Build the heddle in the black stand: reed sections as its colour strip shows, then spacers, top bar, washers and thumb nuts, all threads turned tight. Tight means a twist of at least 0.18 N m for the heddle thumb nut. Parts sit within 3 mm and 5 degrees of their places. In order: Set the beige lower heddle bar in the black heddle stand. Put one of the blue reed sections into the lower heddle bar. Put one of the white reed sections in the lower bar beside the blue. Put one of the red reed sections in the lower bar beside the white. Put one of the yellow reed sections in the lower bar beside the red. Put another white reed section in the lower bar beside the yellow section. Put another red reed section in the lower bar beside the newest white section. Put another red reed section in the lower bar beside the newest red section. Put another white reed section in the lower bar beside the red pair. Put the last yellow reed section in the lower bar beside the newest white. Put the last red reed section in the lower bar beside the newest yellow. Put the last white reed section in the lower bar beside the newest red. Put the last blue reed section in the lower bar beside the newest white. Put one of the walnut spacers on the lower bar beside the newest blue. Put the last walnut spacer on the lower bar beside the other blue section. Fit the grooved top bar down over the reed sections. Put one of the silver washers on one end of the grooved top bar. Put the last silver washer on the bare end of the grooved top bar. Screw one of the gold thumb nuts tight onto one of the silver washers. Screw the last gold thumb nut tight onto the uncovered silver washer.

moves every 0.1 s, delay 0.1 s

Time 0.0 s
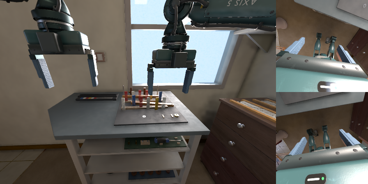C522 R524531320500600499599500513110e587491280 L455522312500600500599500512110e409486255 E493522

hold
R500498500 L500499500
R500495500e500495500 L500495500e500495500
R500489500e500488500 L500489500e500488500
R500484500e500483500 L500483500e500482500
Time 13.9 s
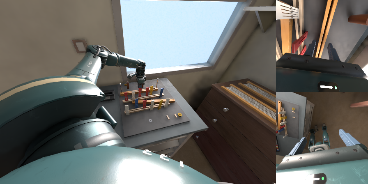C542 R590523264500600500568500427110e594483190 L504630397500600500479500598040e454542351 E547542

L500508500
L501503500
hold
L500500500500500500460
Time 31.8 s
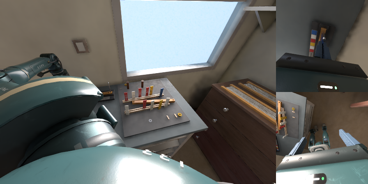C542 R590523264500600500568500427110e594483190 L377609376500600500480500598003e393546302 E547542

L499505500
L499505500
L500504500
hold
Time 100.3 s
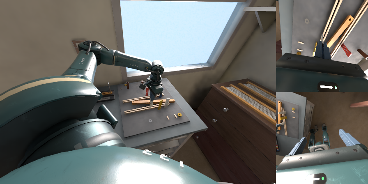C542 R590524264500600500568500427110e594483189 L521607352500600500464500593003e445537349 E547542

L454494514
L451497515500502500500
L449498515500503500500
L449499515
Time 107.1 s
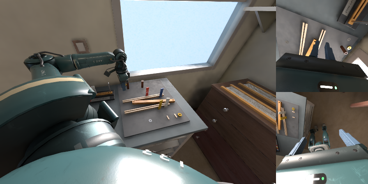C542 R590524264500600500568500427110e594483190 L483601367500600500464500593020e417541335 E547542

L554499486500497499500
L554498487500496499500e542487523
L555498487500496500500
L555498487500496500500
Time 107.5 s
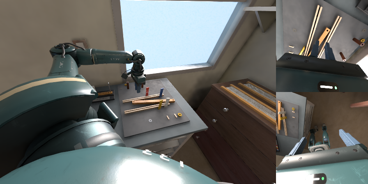C542 R590523264500600500568500427110e594483190 L506600361500600500459500591020e436536346 E547542

L556499486500496499500
L555499487500496499500
L550502488500497499500
L542506489500497500500e542495503
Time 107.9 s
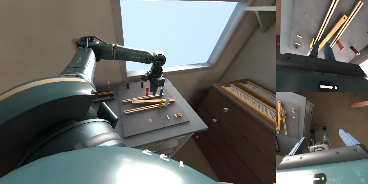C542 R590523264500600500568500427110e594483190 L530600355500600500454500589020e458533351 E547542

L527510493e528498501
L513511497
L503508500
hold
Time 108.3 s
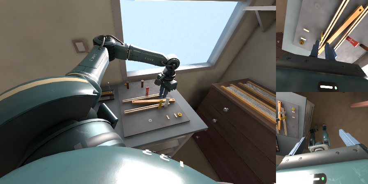C542 R590523264500600500568500427110e594483190 L540604352499600500452500588020e466533351 E547542

hold
hold
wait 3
L500505500
L499512500
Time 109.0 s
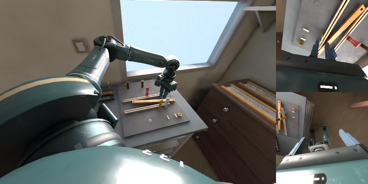C542 R590523264500600500568500427110e594483190 L540604352500600500452500588020e466533351 E547542

L499520499
L499523500
L500521500
L500515500
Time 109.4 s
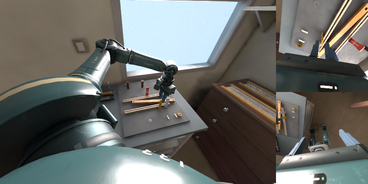C542 R590523264500600500568500427110e594483190 L539612352499600500452500588020e467537351 E547542

L500508499
hold
hold
L500500500500500499480
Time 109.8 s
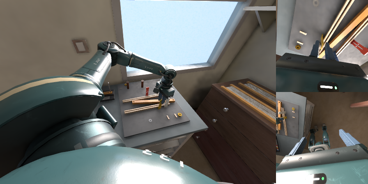C542 R590523264500600500568500427110e594483190 L539615352500600500452500588020e468538351 E547542

hold
L500500500500500500500
hold
hold
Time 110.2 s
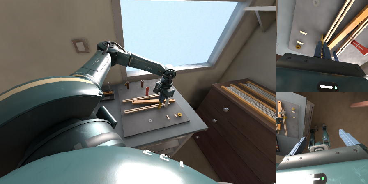C542 R590523264500600500568500427110e594483190 L539615352500600500452500588004e467538351 E547542

hold
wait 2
L500493500
L499485501
L493476502500501500500
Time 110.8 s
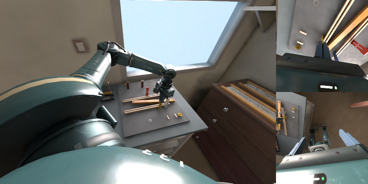C542 R590523264500600500568500427110e594483190 L539613352500600500452500588003e467537351 E547542

L484473504
L470479509500502500500
L457489512500503500500
L450496514500504500500
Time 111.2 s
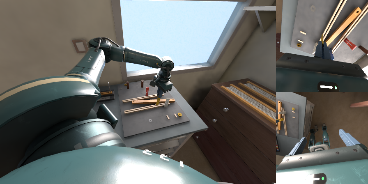C542 R590523264499600500568500427110e594483190 L530604355500600500455500589003e453535350 E547542

L447498515500504501500e452503489
L446499515499504501500e452502485
L446499515500503500500
L446498515500503500500
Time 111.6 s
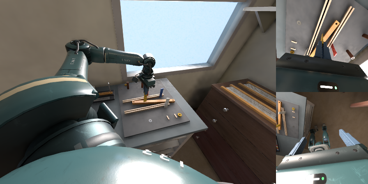C542 R590524264500600500568500427110e594483190 L507604361500600500460500592003e432537344 E547542

L446498515500504501500
L446498515500504501500
L446499515500504501500
L446499515500504500500
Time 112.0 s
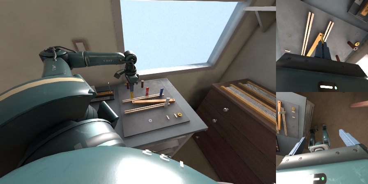C542 R590524264499600500568500427110e594483190 L484603368500600500465500594003e415542333 E547542

L447498515500504500500
L446498515500504501500
L446499515500504501500
L447499514500504501500e485510480
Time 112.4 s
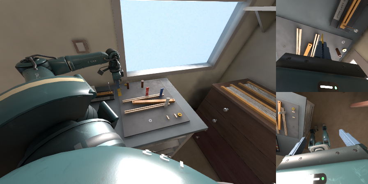C542 R590523264500600500568500427110e594483190 L461602374500600500471500596003e404546322 E547542

L447499514500504500500e487510481
L446498515500504500500e489507483
L447499515500504500500e493503489
L452503513500503501500e495502492
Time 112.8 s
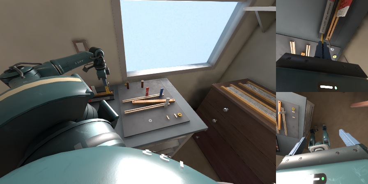C542 R590524264500600500568500427110e594483190 L438601381501600500476500597003e400549315 E547542

L459506511500503501500e497502495
L473510507
L488512504
L496508502
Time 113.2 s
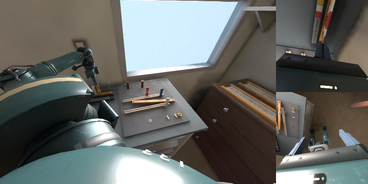C542 R590523264500600500568500427110e594483190 L423604385500600500479500598003e399549314 E547542

hold
hold
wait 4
L500501499
L499503499
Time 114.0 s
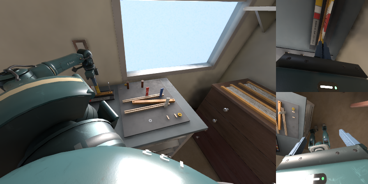C542 R590523264500600500568500427110e594483190 L423606385500600500479500598003e399549314 E547542

L499505499
L499505500
L499505500
L499506500
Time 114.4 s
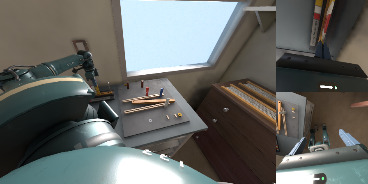C542 R590523264500600500568500427110e594483190 L422608385500600500479500598003e399549313 E547542

L499506500
L499506499
L499505499
L500505500
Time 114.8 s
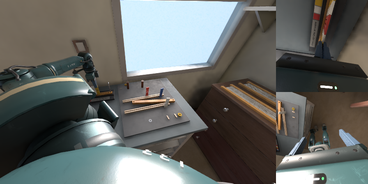C542 R590523264500600500568500427110e594483190 L422610385500600500479500598003e398549313 E547542

L500504500
hold
hold
L500501500500500500513
hold
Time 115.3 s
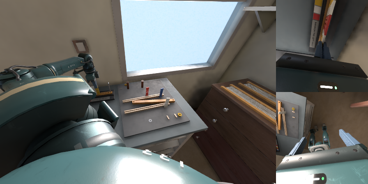C542 R590523264500600500568500427110e594483190 L422611385500600500479500598003e398549314 E547542

hold
hold
hold
hold
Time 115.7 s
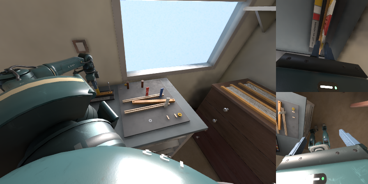C542 R590523264500600500568500427110e594483190 L422611385500600500479500598016e398549313 E547542

hold
L500494500
L502486500
L510477500
L520473500500500500504e504499507
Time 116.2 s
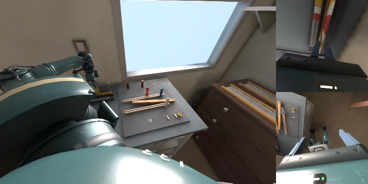C542 R590523264500600500568500427110e594483190 L423607385500600500479500598016e399548314 E547542

L535478500500499500500e507500511
L547486501
L553493501500498500500
L555497500
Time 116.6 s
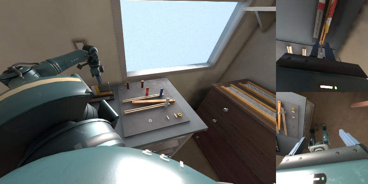C542 R590524264500600500568500427110e594483190 L439599385500600500478499598020e403547320 E547542

L556499500500498500500
L556500500500498500500
L555501501
L555500501500499499500
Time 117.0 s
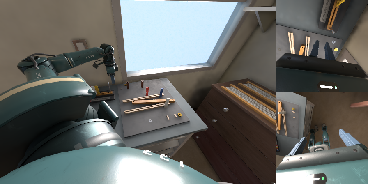C542 R590524264500600500568500427110e594483190 L463599385499600500475500597020e413542331 E547542

L555500500500498499500
L554500500500498500500
L554501501500498500500e538488522
L556500501
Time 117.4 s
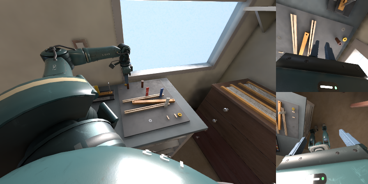C542 R590524264500600500568500427110e594483190 L486599384499600500473500596020e428538342 E547542

L555499501501498499500
L553501500500497499500
L548504500
L541508500
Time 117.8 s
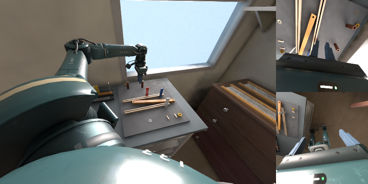C542 R590524264500600500568500427110e594483190 L510599385500600500470500595020e446535349 E547542

L527511501
L512512501
L503508500
L500503500
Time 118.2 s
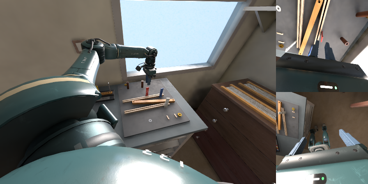C542 R590524264500600500568500427110e594483190 L519604385500600499470501595020e454536351 E547542

hold
hold
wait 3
L500505500
L500512500
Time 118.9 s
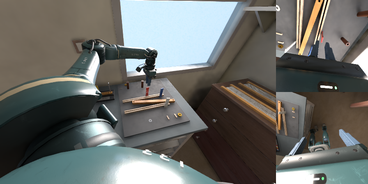C542 R590524264500600500568500427110e594483190 L519604385500600500470500595020e453537351 E547542

L499520500
L500524500
L500521500
L500514500
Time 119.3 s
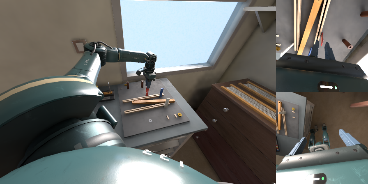C542 R590524264500600500568500427110e594483189 L519613385500600500469500595020e455540351 E547542

L500507500
L500503500
hold
L500500500500500500480
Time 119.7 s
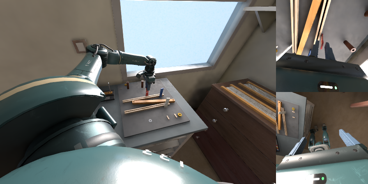C542 R590524264500600500568500427110e594483190 L519616385500600500470500595020e455541351 E547542

hold
hold
hold
hold
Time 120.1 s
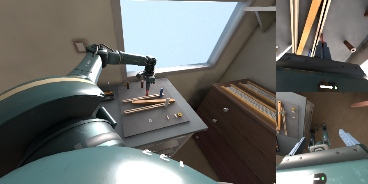C542 R590524264500600500568500427110e594483190 L519616385500600500469500595003e455541351 E547542

hold
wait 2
L500493500
L499485500e497491499
L493474500
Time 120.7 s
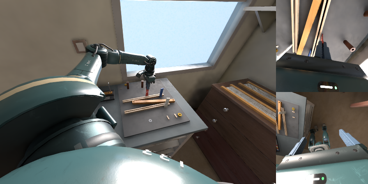C542 R590524264500600500568500427110e594483189 L519613385501600500470500595003e454539351 E547542

L484467500
L469468500500501501500
L457473500
L450478501500501500500
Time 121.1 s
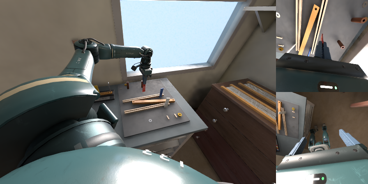C542 R590523264499600500568500427110e594483190 L507600385500600500470500596003e442535348 E547542

L448480501500502500500
L448480500499502500500
L448480500499502500500
L449480500
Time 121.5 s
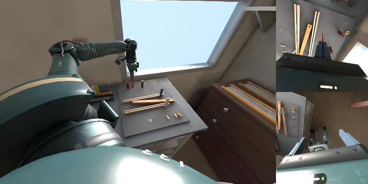C542 R590523264499600500568500427110e594483190 L485591385501600500473500596003e424538340 E547542

L448480501500502501500
L448480500
L447481501500502501500
L447483501
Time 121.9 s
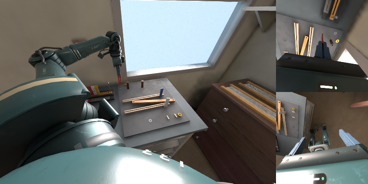C542 R590523264499600500568500427110e594483190 L463582385500600501476500597003e412542331 E547542

L446487501499502500500
L446493500499503500500
L447499501e486513482
L455508500500501501500e489513485
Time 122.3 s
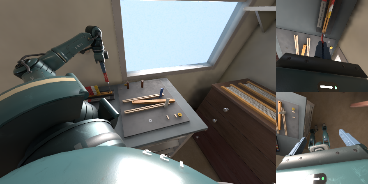C542 R590523264500600500568500427110e594483190 L439579386501600500479500598003e405547323 E547542

L464518500e489508484
L478533501e490501486
L490544501e492500488
L498546500e496502494
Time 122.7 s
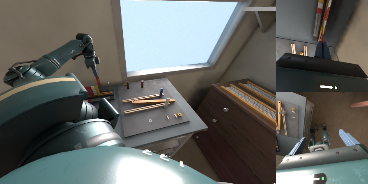C542 R590524264500600500568500427110e594483190 L429592386500600500479500598003e401549318 E547542

L500541500e497504494
L500530500e499502498
L500519500
L500509499
